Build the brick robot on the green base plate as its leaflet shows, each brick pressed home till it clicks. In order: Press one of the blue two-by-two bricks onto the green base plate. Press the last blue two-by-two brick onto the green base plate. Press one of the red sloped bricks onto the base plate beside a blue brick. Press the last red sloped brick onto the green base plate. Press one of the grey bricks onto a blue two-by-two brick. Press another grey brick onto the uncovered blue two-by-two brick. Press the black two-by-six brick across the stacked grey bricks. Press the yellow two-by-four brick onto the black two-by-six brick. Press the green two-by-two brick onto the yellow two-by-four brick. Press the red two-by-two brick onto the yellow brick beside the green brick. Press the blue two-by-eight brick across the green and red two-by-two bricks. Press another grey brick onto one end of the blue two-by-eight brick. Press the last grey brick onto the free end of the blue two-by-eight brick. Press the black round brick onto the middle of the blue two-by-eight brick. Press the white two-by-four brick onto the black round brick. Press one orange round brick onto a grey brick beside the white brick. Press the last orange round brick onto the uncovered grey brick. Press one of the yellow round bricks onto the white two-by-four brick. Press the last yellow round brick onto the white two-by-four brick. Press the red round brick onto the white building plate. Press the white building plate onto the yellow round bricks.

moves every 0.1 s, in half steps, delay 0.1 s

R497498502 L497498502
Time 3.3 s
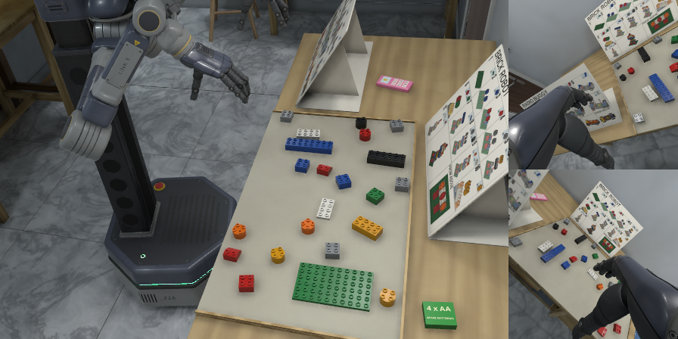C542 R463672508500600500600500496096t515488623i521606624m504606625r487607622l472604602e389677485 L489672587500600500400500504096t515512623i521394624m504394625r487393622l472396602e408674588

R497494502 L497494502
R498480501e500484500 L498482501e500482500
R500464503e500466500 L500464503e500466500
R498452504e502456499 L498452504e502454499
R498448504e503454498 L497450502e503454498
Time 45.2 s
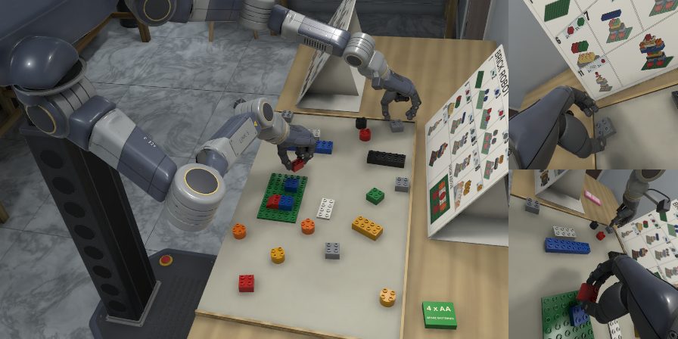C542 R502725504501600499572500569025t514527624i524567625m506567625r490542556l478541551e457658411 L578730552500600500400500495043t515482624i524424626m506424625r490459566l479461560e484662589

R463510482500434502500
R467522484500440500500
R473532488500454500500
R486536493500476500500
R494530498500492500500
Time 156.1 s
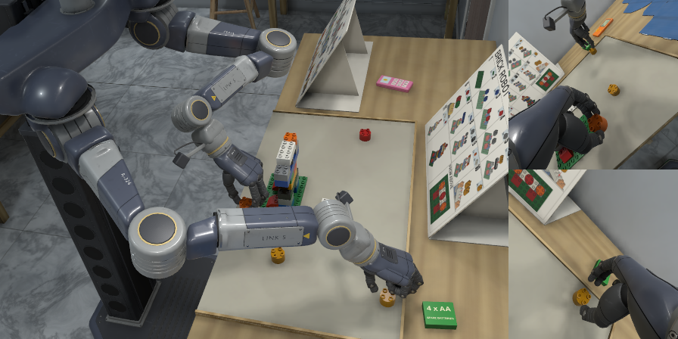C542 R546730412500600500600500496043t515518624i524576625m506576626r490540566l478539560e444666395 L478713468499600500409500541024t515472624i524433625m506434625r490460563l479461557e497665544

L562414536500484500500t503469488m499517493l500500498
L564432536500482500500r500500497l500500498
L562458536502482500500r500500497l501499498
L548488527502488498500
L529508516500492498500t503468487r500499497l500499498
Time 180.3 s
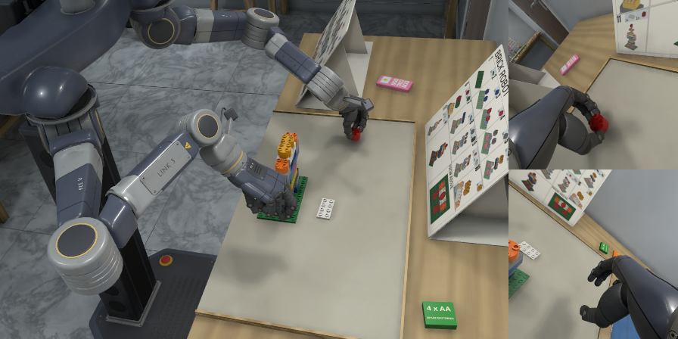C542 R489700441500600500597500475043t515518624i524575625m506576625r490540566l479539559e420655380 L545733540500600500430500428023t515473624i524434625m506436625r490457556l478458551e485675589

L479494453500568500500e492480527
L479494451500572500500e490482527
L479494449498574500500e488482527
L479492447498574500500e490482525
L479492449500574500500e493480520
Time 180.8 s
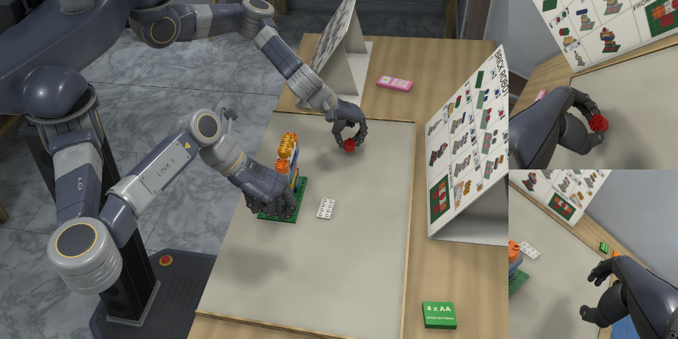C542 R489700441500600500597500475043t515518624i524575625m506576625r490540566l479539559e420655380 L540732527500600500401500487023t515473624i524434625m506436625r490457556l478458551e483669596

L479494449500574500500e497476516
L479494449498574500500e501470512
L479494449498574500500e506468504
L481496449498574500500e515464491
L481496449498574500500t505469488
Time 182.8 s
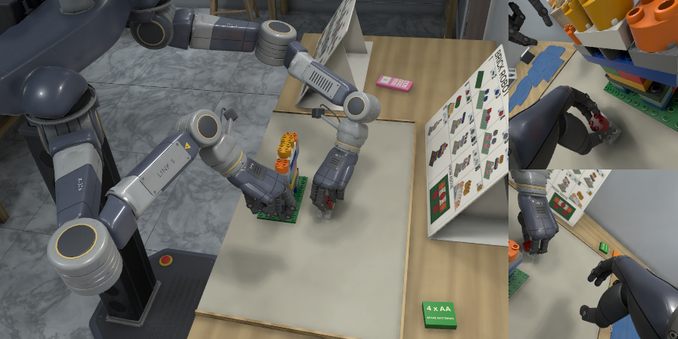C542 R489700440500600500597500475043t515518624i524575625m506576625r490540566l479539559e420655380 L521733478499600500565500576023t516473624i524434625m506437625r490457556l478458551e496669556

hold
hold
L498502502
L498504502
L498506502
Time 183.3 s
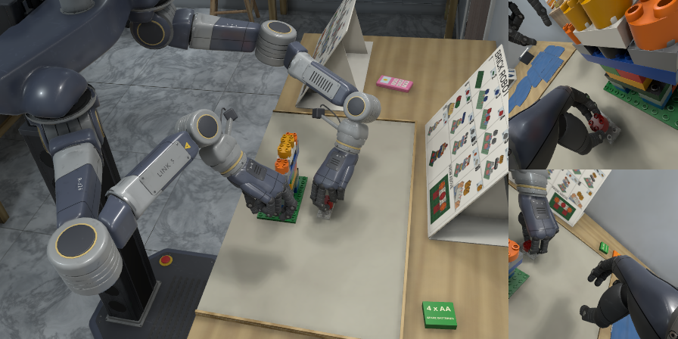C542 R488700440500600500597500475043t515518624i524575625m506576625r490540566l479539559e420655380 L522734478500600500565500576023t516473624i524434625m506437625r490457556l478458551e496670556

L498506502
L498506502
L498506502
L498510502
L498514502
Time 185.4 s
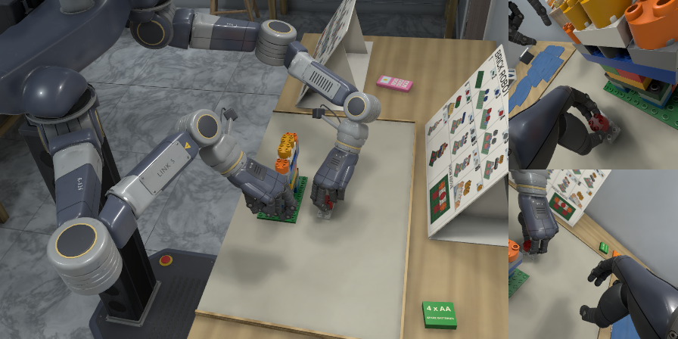C542 R489700440500600500597500475043t515518624i524575625m506576625r490540566l479539559e420655380 L522733478500600500565500576023t516473624i524433625m506437625r490457556l478458551e496669556

L496506500
L498506502t503469488i497518494m500514493
L498506502
L498506502
L498508502
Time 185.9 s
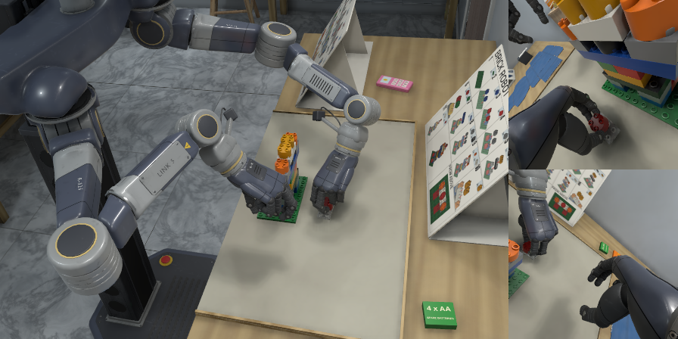C542 R488700440500600500597500475043t515518624i524575625m506576625r490540566l479539559e420655380 L522735478500600500566500576023t516473624i524434625m506437624r490457556l478458551e496670555

L498512502
L498516502
L498520502
hold
hold
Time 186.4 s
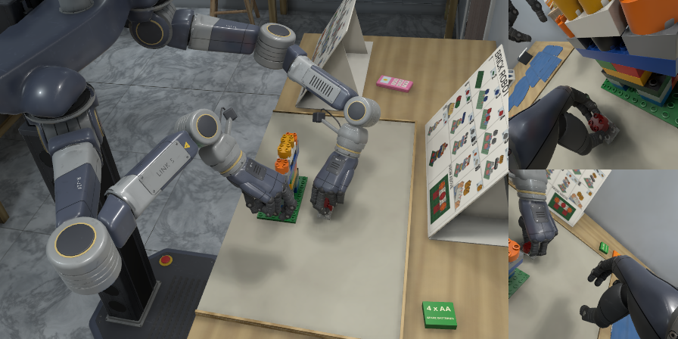C542 R488700441500600500597500475043t515518624i524575625m506576625r490540566l479539559e420655380 L522736478500600500566500575023t516473624i524434625m506437624r490457556l478458551e496671554

hold
L498488502e504488504
L498456502e509474509
L496424502e507464520
L488404507e508456526
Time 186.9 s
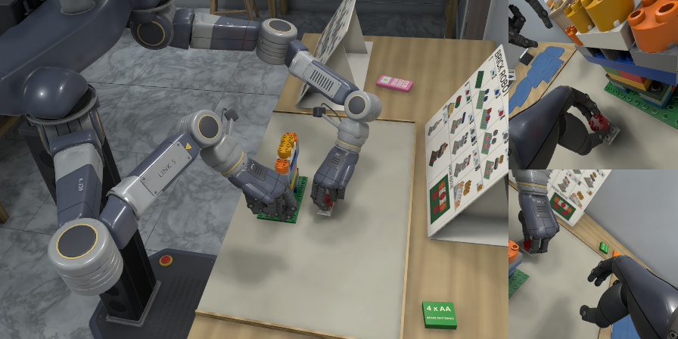C542 R489700440500600500597500475043t515518624i524575625m506576625r490540566l479539559e420655380 L522727478500600500566500575023t516473624i524434625m506437624r490457556l478458551e497666557

L477394513500498500500e506454536
L467392518500496500500e505454540
L461394522e501452542
L459394523500496502500e498452538
L455398525e495452540
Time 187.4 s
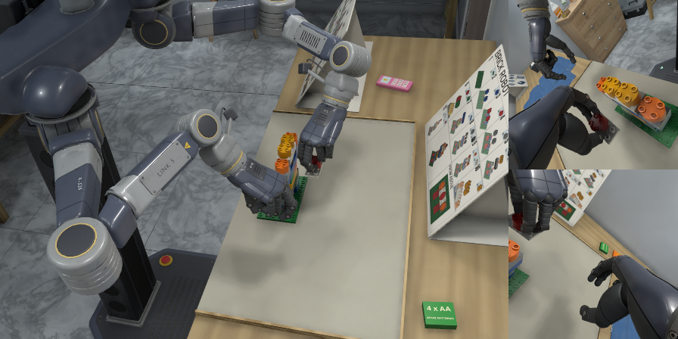C542 R489700441500600500597500475043t515518624i524575625m506576625r490540566l479539559e420655380 L513698482500600500563500577023t516473624i524434625m506437624r490457556l478458551e498652568

L450406527500496500500e495458540
L444440530500496500500e487474547
L444478532500496502500e487490543
L463508522
L485524509
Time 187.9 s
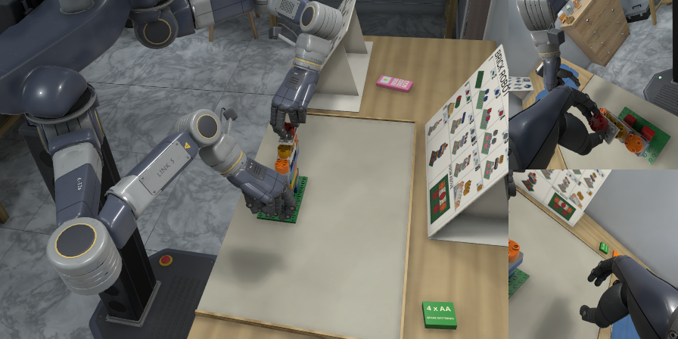C542 R488700441500600500597500475043t515518624i524575625m506576625r490540566l479539559e420655380 L500686490500600500561500579023t516473624i524434625m506437624r490457556l478458551e495646580

L496520500
hold
hold
hold
hold
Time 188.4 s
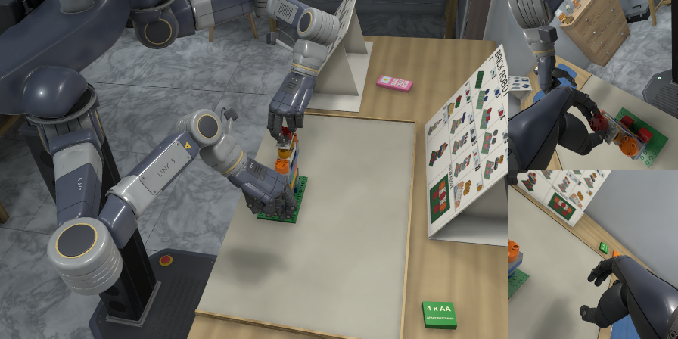C542 R488700441500600500597500475043t515518624i524575625m506576625r490540566l479539559e420655380 L500688489500600500561500579023t516473624i524434625m506437624r490457556l478458551e495648580

hold
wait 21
L498502502
L498504502
L498506502
L498506500
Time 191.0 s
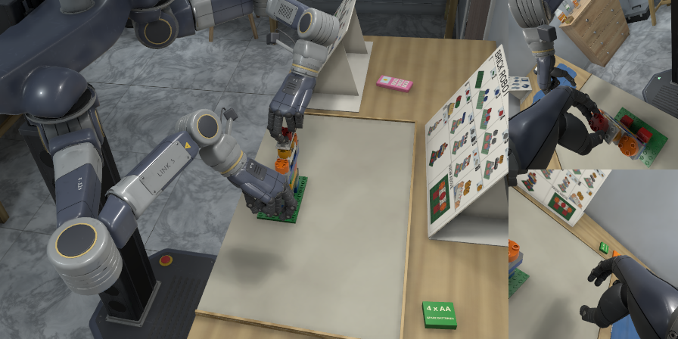C542 R489700441500600500597500475043t515518624i524575625m506576625r490540566l479539559e420655380 L500689490500600500561500579023t516473624i524434625m506437624r490457556l478458551e495649580

L498506500
L498506502
L498508502m499515493
L498514502
L498518502
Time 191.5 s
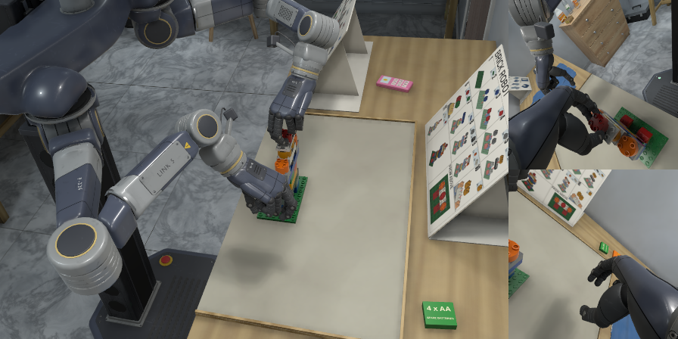C542 R488700441500600500597500475043t515518624i524575625m506576625r490540566l479539559e420655380 L500690489500600500561500579023t516473624i524434625m506437624r490457556l478458551e495650580

L498522502
L500526502i498517495m500513494
L500526502500502500500
hold
hold
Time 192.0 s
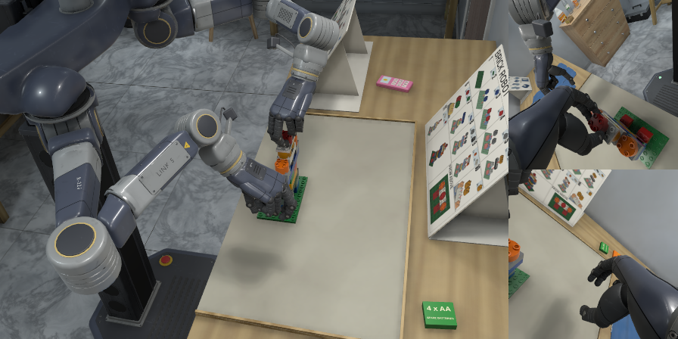C542 R488700441500600500597500475043t515518624i524575625m506576625r490540566l479539559e420655380 L500691489500600499561501579022t516473623i525434625m506437624r490457556l478458551e495651580

hold
L498522502t501483496i498509498m500507498
L498518504t499500500i500501500m500501500e500500500
L498514504t500502500i500499500m500498500
L498510502t500503500i500497500m500497500
L498504502t500504500i500496500m500496500
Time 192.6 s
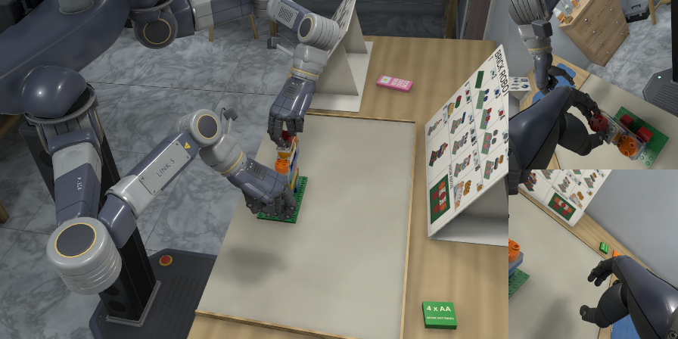C542 R488700440500600500597500475043t515518624i524575625m506576625r490540566l479539559e420655380 L500691489500600500561500579025t516475623i525433625m506436624r490457556l478458551e495649580

L498496502t500508501i500492500m500491501r500501502l500501501
L498478504500498500500t500510501i499490500m500488501r500503503l501503503
L498460506500492500500t499507501i499490500m500492501r500501505l501502505
L501460520500472500500t499502500i499498500r500501503e486474533
L508472536498450500500t499499500i499502500r500499505e470472564
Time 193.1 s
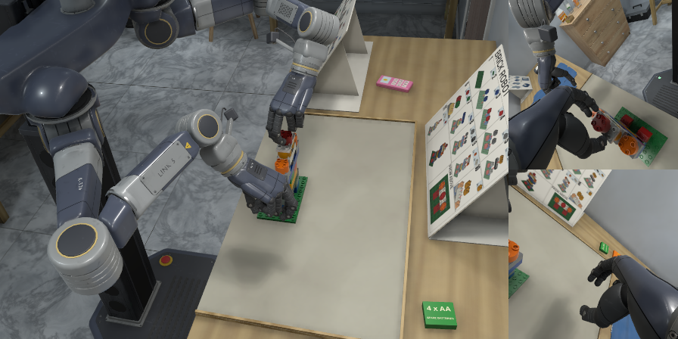C542 R489700440500600500597500475043t515518624i524575625m506576625r490540566l479539559e420655380 L500686490500600500557500582046t516484624i524421625m506424625r490459560l479461554e494646583

L513488547498434500500r500501505l500499503
L513502551500428500500r500501505l500500503
L513512551500426500500l500500502e446472571
L513518549500426500500l500500502e444462564
L511522549500426500500l500500501e445468556
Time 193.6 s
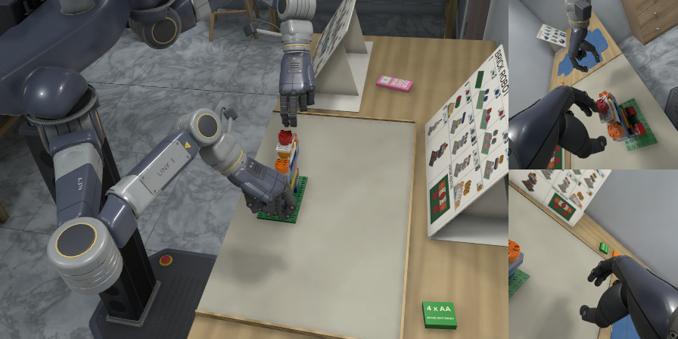C542 R489700441500600500597500475043t515518624i524575625m506576625r490540566l479539559e420655380 L504685503500600500496500600044t515483624i523424625m506424625r490460566l478461558e480638604

L511526549500426500500e453486545
L513528549500426500500e462494534
L513528551500426500500e471504524
L513526549500424500500e481500517
L513528547500426500500e492496506
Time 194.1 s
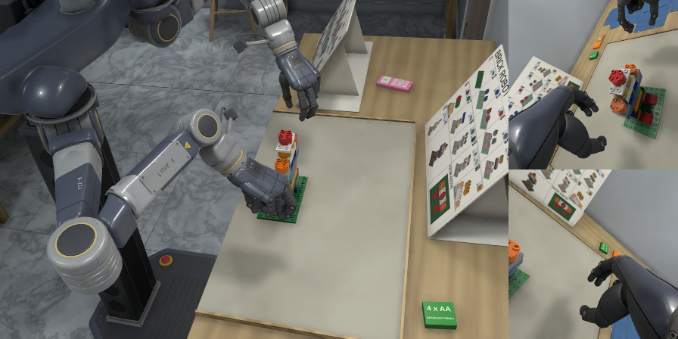C542 R489700441500600500597500475043t515518624i524575625m506576625r490540566l479539559e420655380 L508693517500600500432500574044t515483624i523424625m506424625r490460566l478461559e470636613

L513524545500432500500e502496496
L510522539500440500500e508498494
L508516528502456500500
L505508518502472498500
L503504510500484500500
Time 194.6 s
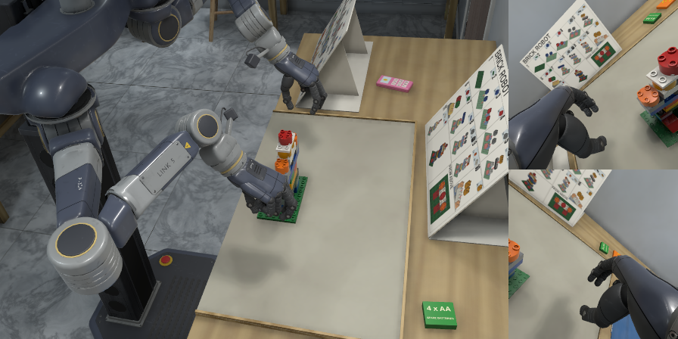C542 R489700441500600500597500475043t515518624i524575625m506576625r490540566l479539559e420655380 L511699527500600500404500529044t515483624i523424625m506424625r490460566l478461559e471636612

hold
hold
hold
hold
hold
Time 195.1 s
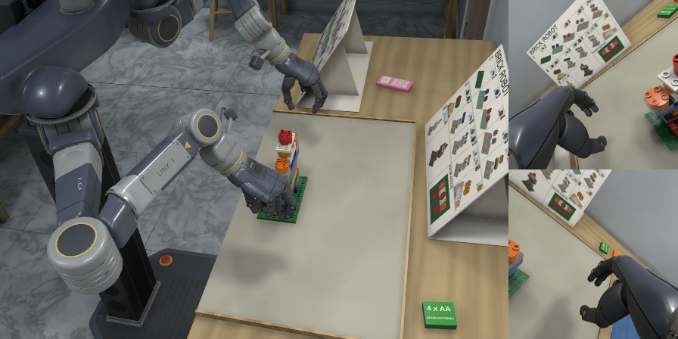C542 R489700441500600500597500475043t515518624i524575625m506576625r490540566l479539559e420655380 L512699528500600500403500524044t515483624i523424625m506424625r490460566l478461559e471636612

hold
hold
hold
hold
hold
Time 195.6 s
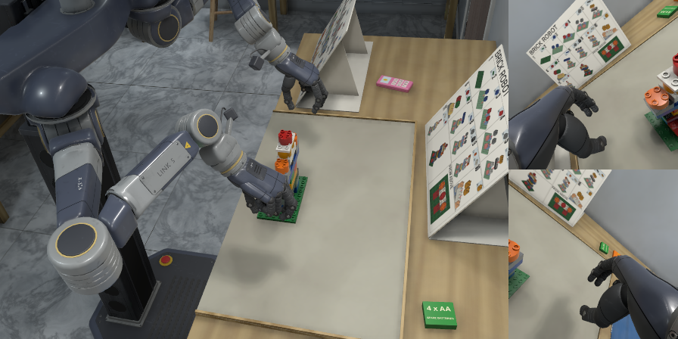C542 R489700441500600500597500475043t515518624i524575625m506576625r490540566l479539559e420655380 L512699528500600500403500524044t515483624i523424625m506424625r490460566l478461559e471636612

done
